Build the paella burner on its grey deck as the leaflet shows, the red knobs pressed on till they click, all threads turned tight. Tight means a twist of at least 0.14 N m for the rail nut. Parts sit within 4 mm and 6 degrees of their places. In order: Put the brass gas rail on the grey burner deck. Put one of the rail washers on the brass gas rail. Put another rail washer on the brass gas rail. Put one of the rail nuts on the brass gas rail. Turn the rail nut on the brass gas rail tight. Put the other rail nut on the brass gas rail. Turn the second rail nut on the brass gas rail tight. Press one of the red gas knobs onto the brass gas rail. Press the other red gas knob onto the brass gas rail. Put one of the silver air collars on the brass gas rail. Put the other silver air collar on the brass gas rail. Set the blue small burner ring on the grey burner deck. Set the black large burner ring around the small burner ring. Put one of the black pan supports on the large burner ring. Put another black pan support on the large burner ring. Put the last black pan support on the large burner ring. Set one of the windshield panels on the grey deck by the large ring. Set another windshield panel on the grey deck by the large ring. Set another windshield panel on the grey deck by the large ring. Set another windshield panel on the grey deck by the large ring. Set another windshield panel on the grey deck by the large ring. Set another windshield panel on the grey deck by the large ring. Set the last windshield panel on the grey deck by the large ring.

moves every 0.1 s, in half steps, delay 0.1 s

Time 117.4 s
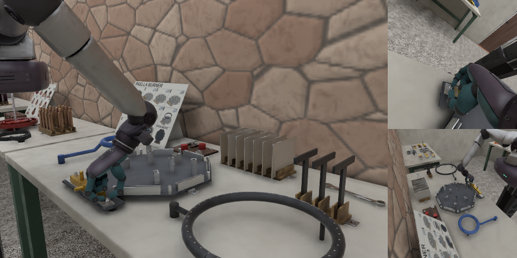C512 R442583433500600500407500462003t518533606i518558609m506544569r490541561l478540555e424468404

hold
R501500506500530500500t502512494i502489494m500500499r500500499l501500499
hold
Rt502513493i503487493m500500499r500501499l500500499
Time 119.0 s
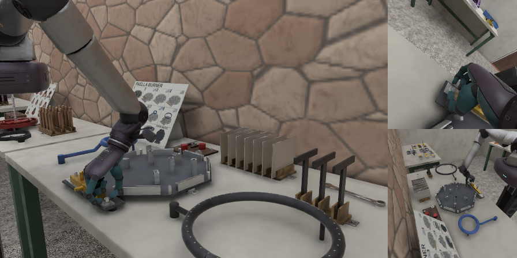C512 R442584432500600501440500420010t518529606i518565608m506544572r490541563l478540557e429464408

R498496504500388500500
R496496504500434500500r500499502l501499501
hold
hold
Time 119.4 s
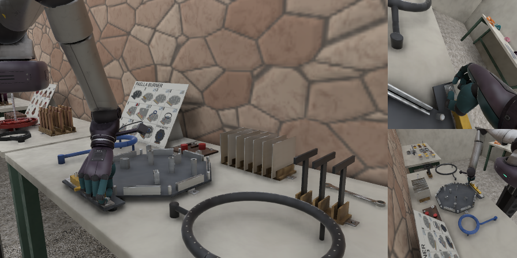C512 R442583432500600500503500400009t518530606i518564608m506544574r490541565l478540559e433458413

hold
R498496500l500500501
Rt500505500i501495500
hold
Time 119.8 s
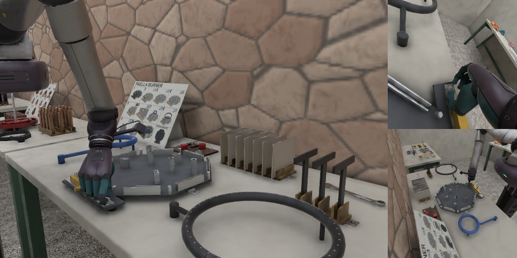C512 R442583432500600500507500400009t518530606i518564608m506544574r490540566l479539560e433458413

Ri501494500
Rt499498500i500494500
Ri500494500
Rt500502498i501496497r500500499l500500499
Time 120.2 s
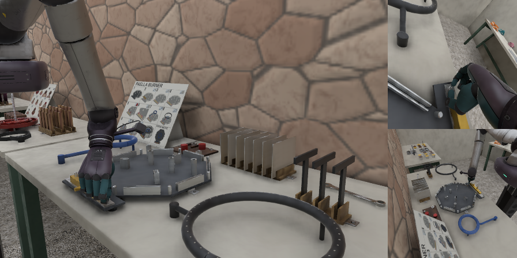C512 R442583432500600500507500400004t518532607i518558609m506544574r490540566l479539560e433458413

Rt501510495i502491493m500500498r500500497l500500498
Rt501517491i503486489m500500497l501500497
R498498500500508500500t501512493i503487491m500500497r500500497
R498498500500550500500t500507496i502491494m500500497r500500497l501501497e493518491
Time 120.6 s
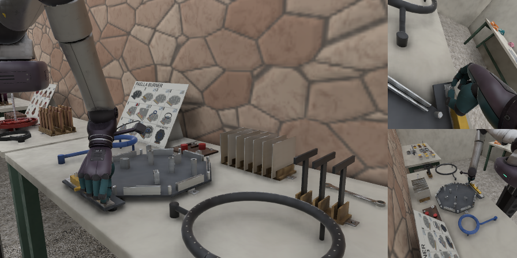C512 R442583432500600500507500400002t519533606i519558609m506544571r490540564l479539557e433458413

R498498500500596500500t499506497i502492495m500500497r500500497
R500498502500634500500t498507497i502490494m500500497r500500497l500500498e475540468
R498498502500654500500t499509495i502489493m500500497r500500497l500500498
R498498502500660500500t500511494i503487492m500500497l500500498e451552451
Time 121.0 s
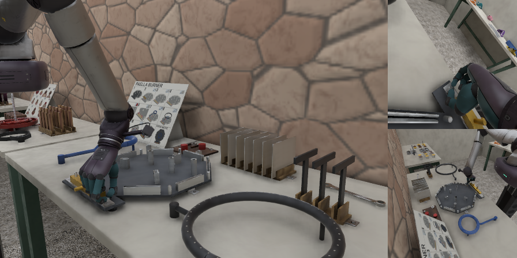C512 R442583432500600500459500409002t518534606i518557608m506544568r491540560l479540554e431461411

R498498504500664500500t501513492i503485490m500500497r500501498l500501498
R498498504502664500500t501515491i504484489m500500497l500501498
R500498504502656500500t501516490i504483488m500501498r499501499
R500498502502614500500r499501499l500501499
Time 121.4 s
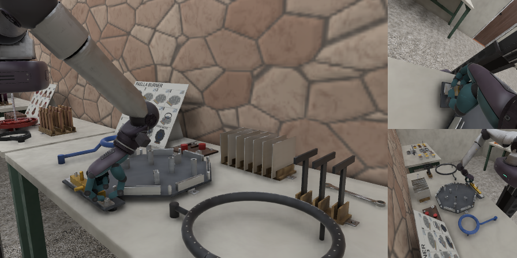C512 R442583433500600500404500473002t518534606i518557608m506544564r490541557l479541552e424469403

R500498502502568500500m500501499
R500498502500530500500
Rr500502499
Rt501512493i503487491l500500499
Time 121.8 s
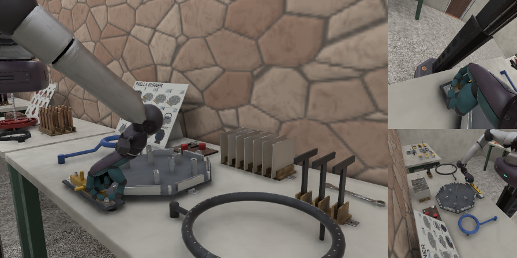C512 R442583433500600500401500511003t518534606i518557608m506545563r490541557l478542551e417472399

Rt500508495i502489494
R498498500t501507497i502491495
R498498500500496500500t500503499i501497499
R498498500500484500500t500499500i500501500r500499500l500500501e502504502
R498500500500444500500t500496501i499503500
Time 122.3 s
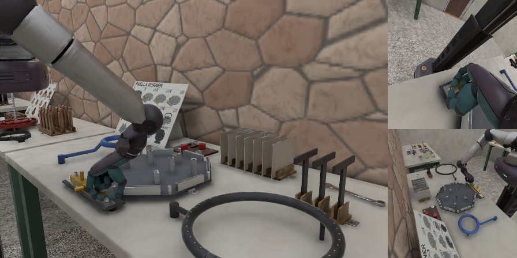C512 R442583433500600500401500511003t518534606i519557608m506545563r490543556l478542550e416472398

R496500500500402500500t500494501i499506500
R496498500500368500500t500497500i499506500m500499505r500500503l500500502
R498496498500350500500m500498507r500499504l501498505e561456548
R498496498498344500500m500498508r500498508l502497504
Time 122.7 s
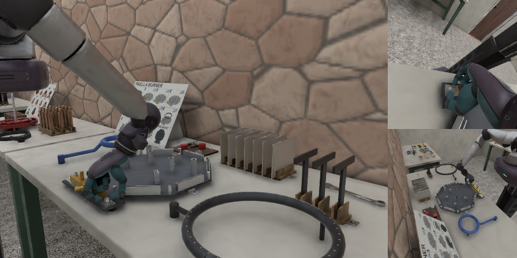C512 R442584433500600501408500461010t518529607i518563608m506544566r490542558l478542552e422470402

R498494498498342500500m500500506r500499506l501498504
R500494500498342500500r500500504l500500503e543450546
R498494500500348500500m500500502r500500502l500500503
R498496502500388500500m500500502r500500502
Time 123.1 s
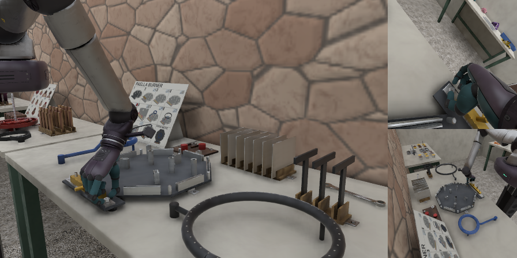C512 R442583432500600500469500405010t518529607i517564608m506543573r490540565l478539558e431462410

R496496504
hold
hold
hold
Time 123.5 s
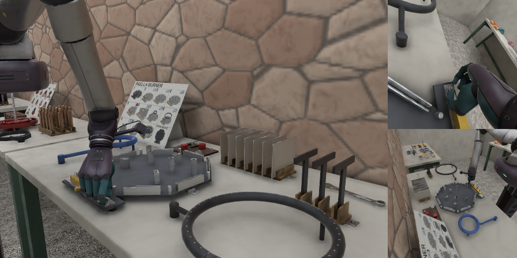C512 R442583432500600500506500400010t518529607i517564608m506543574r490540566l479539559e433458413

Rt499500500
R498496500500500500500t499505500i501494500
hold
Ri501494500
Rt499500500i501494500
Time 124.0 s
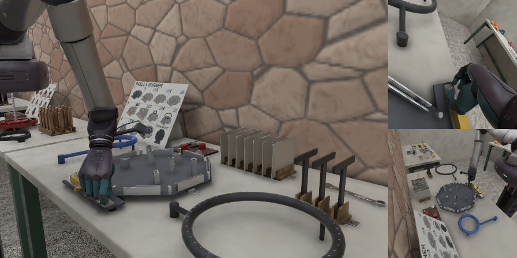C512 R442583432500600500507500400004t518533607i518560609m506543574r490540566l479539559e433457413

Rt500497499i500499499
Rt500502498i500496497m500500499r500500499
R496498500500508500500t500504498i500495497m500500497r500500497l500500498e495508494
R496498502500548500500t500505498i501494497e491518487
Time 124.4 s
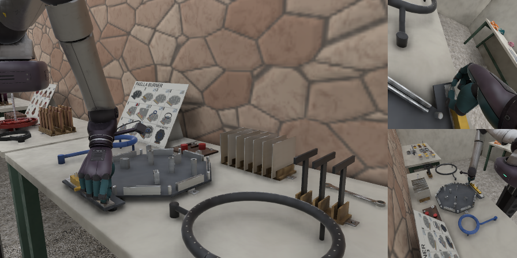C512 R442583432500600500507500400003t518532606i518558608m506543574r490540566l479539559e433457413

R496498502500596500500t500506498i501493497m500500497r500500497l501500497
R496498502500634500500t500506497i501492496m500500497r500500497l501501498e472544467
R496498502500652500500i502492495m500500497r500501498
R498500504500660500500t501507496i502491495r500501498l500501499
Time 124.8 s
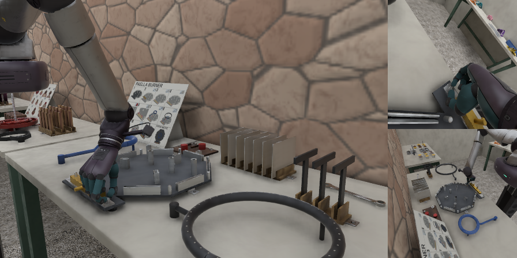C512 R442583432500600500459500409003t518533607i518558609m507544570r490540562l479540556e431461411

R498500504500662500500t501508496l500500499e445556451
R500498504502664500500t501509495i502490494m500500499
R500498502502656500500i502489494l500500499
R500498502502616502500
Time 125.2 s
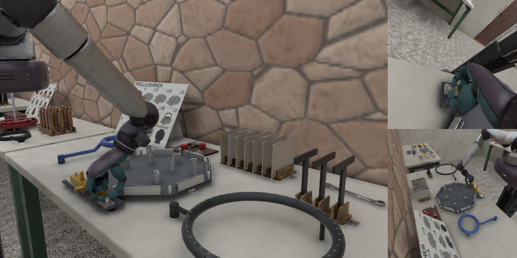C512 R442583433500600500404500472003t518533607i520557609m507544568r490541560l479540555e424469403

R500500502t502511494i501489493m500501499r500500499
Rt503513493i501488493r500501499
hold
Rt501514492i502486492m500500499l500501499
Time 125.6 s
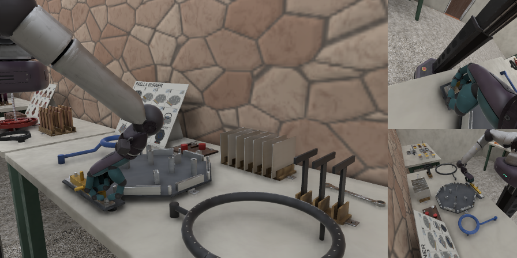C512 R442583432499600500401499511002t519533607i518556609m507544567r490542559l478540554e416472398

hold
Rt500511494i502489494r500500499
R500500504500496498500t500504498i501496498l500499500
R500500504500486498500t500499500i500501500m500500501r500500501l500499501
R498500504500446498500t500496501i499503500r500500501
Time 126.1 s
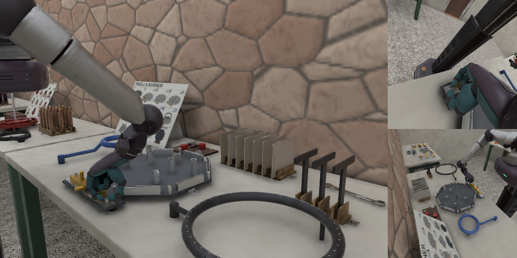C512 R442583432500600501401500511002t519533607i518557609m507544566r490542558l478541553e416472398

R498500502500402500500t500494501i499505500e554478537
R496498500498366500500t499497500i499508500m500499503r500500502l501500502
R494498499498348500500t499500499i499507499m500499505r500500505e564464552
R496498498498342500500i500503499m500500505r500500506
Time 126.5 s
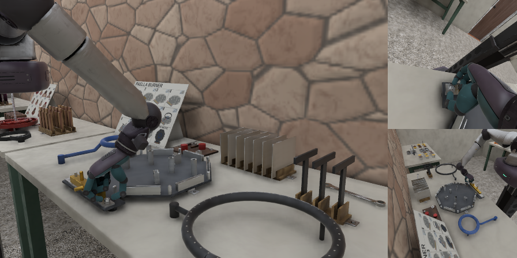C512 R442584433500600501408500462010t519528607i518564608m507544569r490541560l478540555e422469402

R498496498498340500500t499501499m500500504l500500502
R500494498498340500500i500498500e541448542
R500494500500348500500r500499501l500500502
R498494502500388500500i500499500r500499501
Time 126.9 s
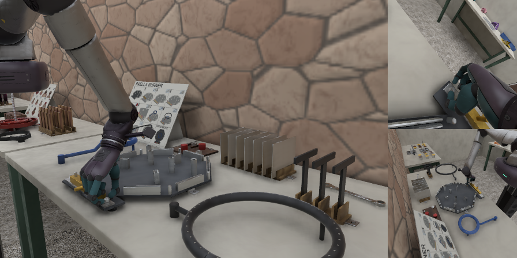C512 R442584432500600500469500405009t517530606i518565608m507543573r490541565l478540557e431462410

hold
R496496504500472500500l500499501
hold
hold
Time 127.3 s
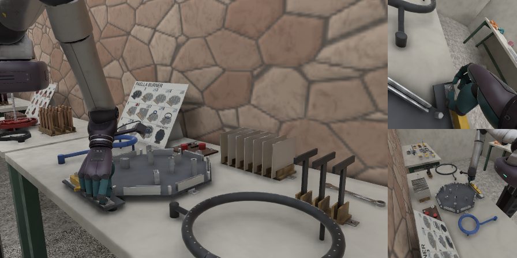C512 R442583432500600500506500400009t518530606i518564608m507543574r490540566l478540559e433458413

Rl501500501
Rt500504500i501495500
hold
Rt500504500i501495500
Ri500495500
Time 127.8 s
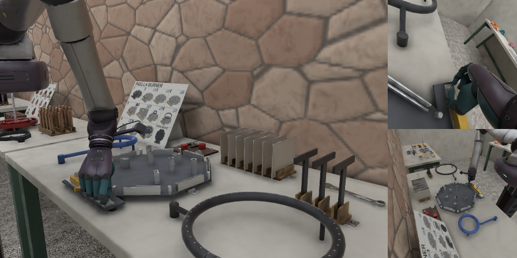C512 R442583432500600500507500400005t518532606i518560608m507543574r490540566l479539560e433458413

Rt499497500i500495500
Rt500501499i500497499
Rt501508495i502492494m500500498r500500498l500500498
Rt501516492i503486490m500500497r500500497
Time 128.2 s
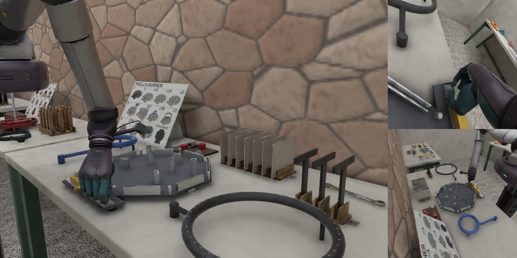C512 R442583432500600500507500400003t518532606i518557608m507543574r490540566l479539560e433457413

R498498502500508500500m500500497r500500497l501500497
R498498500500548500500t500510495i502489493m500500497r500500497e493518491
R498498500500596500500t499506496i501492495m500500497r500500497l501500497
R498498502500634500500t499508496i501490494m500500497r500500497e472546467
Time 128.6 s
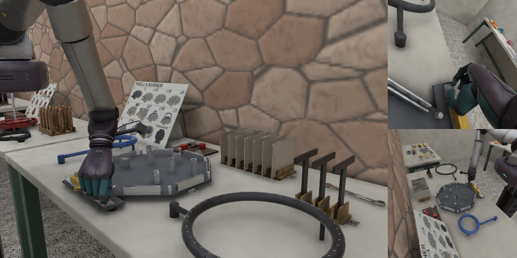C512 R442583432500600500501500400002t519533606i519558608m507543570r490540562l479539557e433458413

R498498502500654500500t500510495i502489493m500500497r500500497l500500498
R498498502500660500500t500512494i503487492m500500497r500500497l500500498
R500498502500662500500t501514492i503486490m500500497l500500498e445550449
R500498502502664500500t501516491i503484489r499501498l500501498
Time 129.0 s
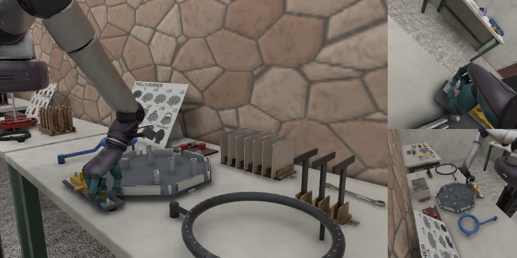C512 R442583433500600500432500426002t518533606i519557608m507543566r491540559l479539554e428465408

R500498502502656500500t501516490m500501498
R500498502502616502500
R500498502m500501499r500502499l500501499
R500498502500530500500
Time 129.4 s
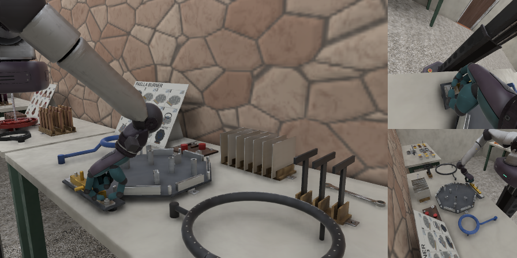C512 R442583433500600500400500499002t518534606i518557608m507544563r490540557l478541552e419471400

hold
Rt501514491i503485490r500502499
Rt501516490i504484489
Rt501513494i503487492r500501500
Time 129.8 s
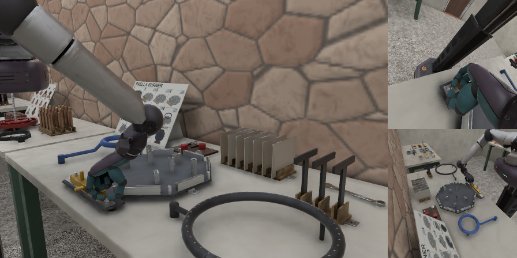C512 R442583433500600500401500512002t519534606i519557608m507545563r490542556l478541551e417472398

R498498500500496500500t500504498i501495498r500499500e496508498
R498498500500484500500t500499500i500501500e502504502
R498500500500446500500t500496501i500503500r500499500
R496500498500402500500t500494501i499506500
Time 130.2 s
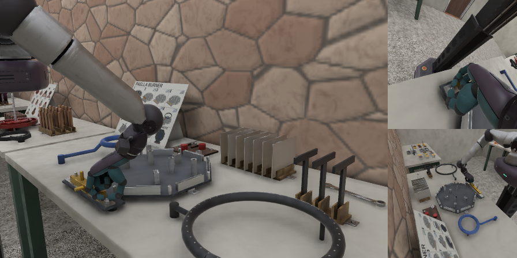C512 R442583433500600500401500510003t519533606i519557608m507545563r490542556l478541551e416472398

R496498500500366500500t500497500i499506500m500500501r500500501l500500501
R496496500500350500500m500499505r500499502l500499503e563456550
R498496500498344500500t499501499m500499505l500499504
R500494498498342500500m500500506r500499505e549452547
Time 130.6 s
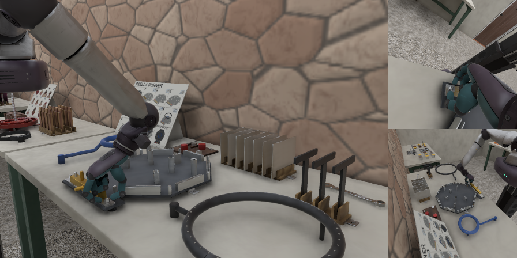C512 R442584433500600501412500452010t519529607i518564608m507544565r490542557l478541552e425468404

R500494498498342500500m500500506l500500503
R498494500500348500500e530454537
R498494502500388500500m500500503r500500502
R496496504r500500502l501500502
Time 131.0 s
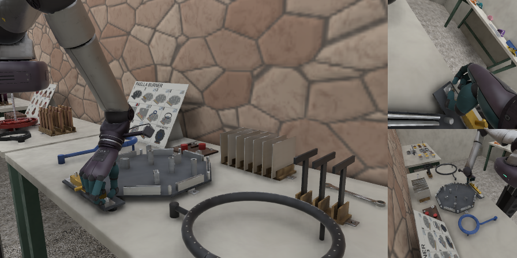C512 R442584432500600500479500402009t518530606i518564608m507544572r490541562l478540556e432460411

Rr500500502
Rr500500502
Rr500500502l500499501
hold
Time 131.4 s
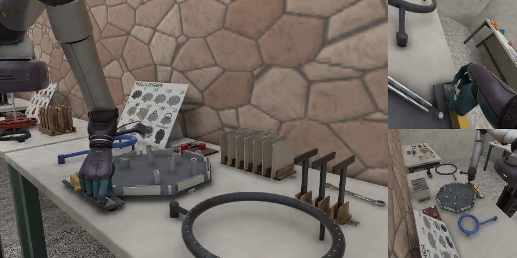C512 R442584432500600500507500400009t518530606i518564608m507544574r490541564l478540558e433458413

Rt499505500i501495500r500500501l500499501
hold
Ri500495500
Rt500498500i501495500
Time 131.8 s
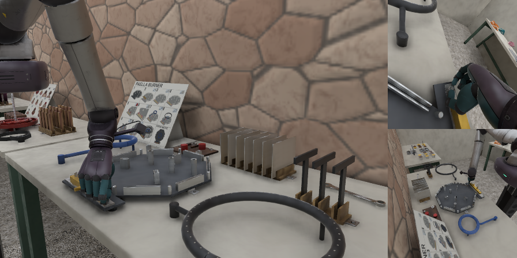C512 R442584432500600500507500400004t518533606i518560608m507544574r490541566l478539559e433458413

Rt500497500i501495500
Rt500501499i501497498
R498496502500506500500t500504498i500497497m500500499r500500499l501500499
R498496502500548500500t500506498i501495497m500500497r500500497l501500498e493516491
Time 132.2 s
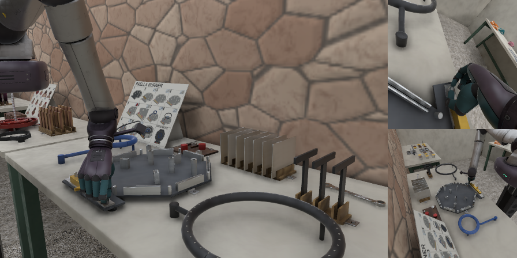C512 R442584432500600500506500400004t518532606i519557608m507544574r490541566l478539559e433458413

R498496502500596500500t500506498i501493497l501500497
R498498502500634500500i501492496m500500497r500500497e475540468
R498498502500652500500t501507497m500500497r500500497l500500498
R498498504500660500500t501508496i502491495m500500497r500500497l500500498e453552453
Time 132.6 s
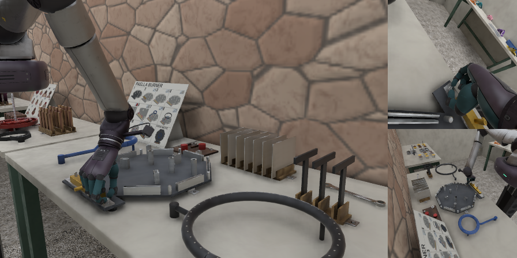C512 R442583432500600500459500409003t517533607i518558609m507544570r490540562l479539556e431461411

R498498504500662500500m500500497r500501498l500501498
R500498504502664500500t501509495i502490494
R500498502502656500500r499501499l500501499e424544444
R500498502502616502500t501510494i501489493
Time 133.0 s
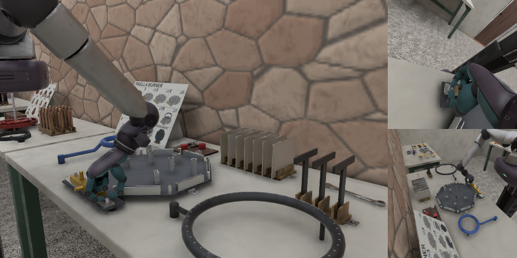C512 R442583433500600500404500473003t517533607i519558609m507544567r490541560l479540554e424468404

Rt502511494i502489493
Ri503488493
Rt502512493i503487492
hold
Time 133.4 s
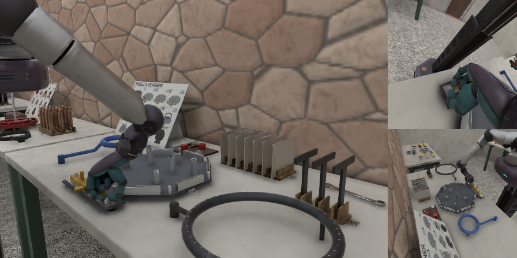C512 R442583433499600501401499511003t518533607i521557609m507544566r490541559l478541554e417473399

hold
R498498500500496498500t501510495i502489494m500500499r500501499l500500499
R498498500500486498500t499504498i501496498r500500499l500500499
R498498498500446500500t499499500i501501500m500500501r500499500l500500501
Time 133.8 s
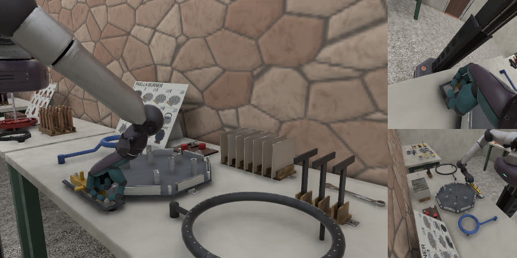C512 R442583433500600500401500511003t519533607i520557609m507544566r490542559l478541553e416473398

R496498498500402500500t499496500i499504500m500500501r500500501l500500501
R496498498500366500500t500494500i500506500e561466544
R496498500498350500500t500497500
R496498500500342500500
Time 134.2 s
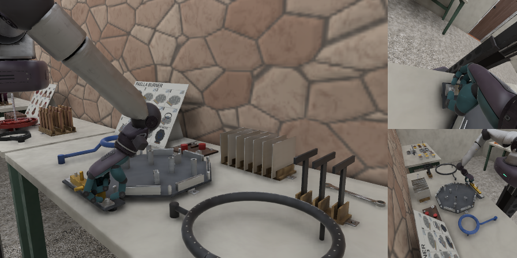C512 R442584432500600501408500462009t518529606i519562609m507544567r490541559l478541554e422469402

R500496498498340500500i499502499m500500503r500500502l501500502e551452549
R500496498500340500500t499501500m500500505l500500502
R500494500500348500500i498501500m499500506r500500502e528454533
R498494504500388500500i499500500r500500502l500500502
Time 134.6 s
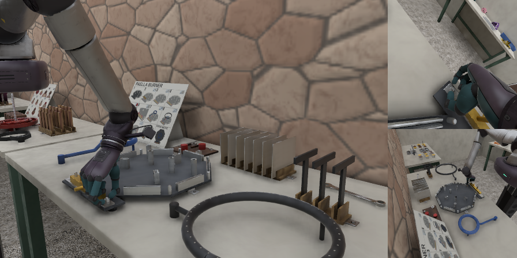C512 R442584432500600500469500405010t518529606i519564608m507544571r490542561l478540556e431462410

Rr500500502
R496496504m500500501r500500502
Rr500500502l501500501
hold
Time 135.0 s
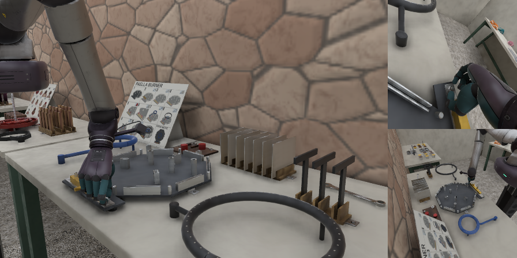C512 R442584432500600500506500400009t517530606i518564608m506544573r490542563l478540557e433458413

hold
Rt500505500i500495500m500500501r500499502l501499502
hold
Ri501495500l500499501
Rt499500500i501495500
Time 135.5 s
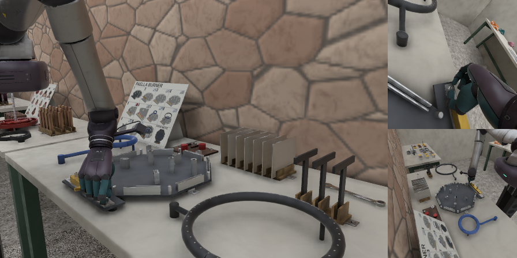C512 R442584432500600500507500400005t518533607i518561608m506543574r490541566l479539560e433458413

Rt500497500i501495500
Rt500501498i500497498
R498498500500506500500t500503498i500497497m500500498r500500498l500500499
R498498502500548500500t500505498i501496497m500500497l501500498
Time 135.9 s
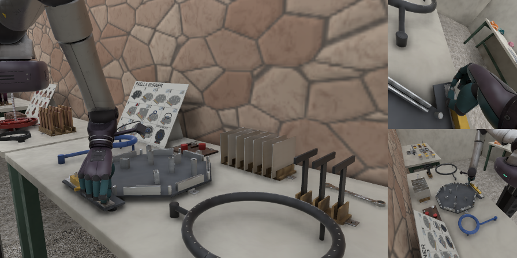C512 R442584432500600500506500400004t518532606i519557608m506543574r490540566l478539560e433458413

R498498502500596500500i501495498m500500497r500500497l501500497e486530481
R498498502500634500500t500505498i501494498m500500497r500500497
R498498502500652500500t501506497i501494497m500500497r500500497l500500498e464548460
R498498504500660500500i501494497m500500497l500501498
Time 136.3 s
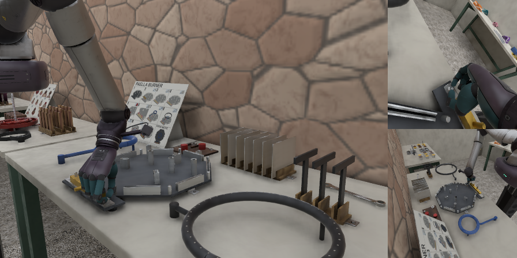C512 R442583432500600500469500405002t517533607i519557607m506544571r490540563l479539557e431461411

R498498504500664500500t503507496r500501498e442552448
R500498504502664500500t503508496i501493497l500501499
R500498504502656500500t502508495i501492496
R500498502502614500500t502509495
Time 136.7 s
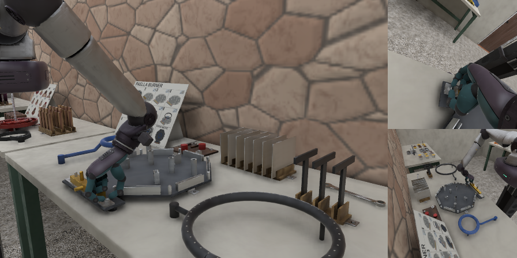C512 R442583433500600499407500462002t517533607i519557608m506544568r490541560l479540555e424468404

R500498502500568500500t503510494
Rt503510494i502490494m500500499
R500500504500512500500
Rt500511494i502489494r500501499l501500499
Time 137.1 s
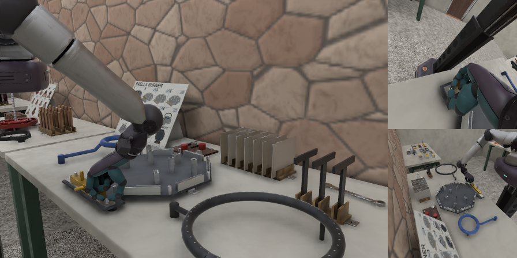C512 R442583433500600500401500510002t519533607i518557608m506544568r490541560l478540555e417472399

hold
R498500502500500500500t500509495i502491495l500500499
R498500502500496500500t500503498i501497498l500500501
R498500502500484500500t500499500i500501500r500499501e504506504
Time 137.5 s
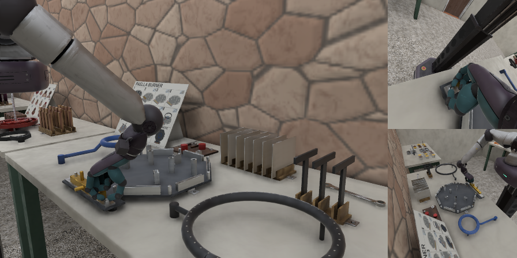C512 R442583433500600500401500512002t519533607i519557608m506544567r490542559l478540554e416472398

R498500500500444500500t500496501i499503500
R496500500500400500500t500494501i499505500
R496498500500366500500t499497500i499507500m500500502r500500502l500500502
R494498499498350500500t499500499m500499504r499501505e563454550
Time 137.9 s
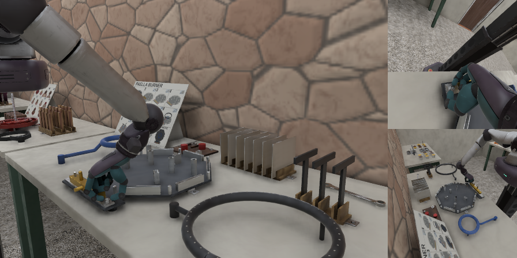C512 R443584433500600501402500480009t519529607i518561608m506544567r490540559l478540555e420471401

R494496501500344498500i500502500m500500506r499501506
R498494498498342498500r500499503l500500502e549450547
R500494498498340500500t499500500m500501503r500500502
R500496500498348500500r500500501e532456537
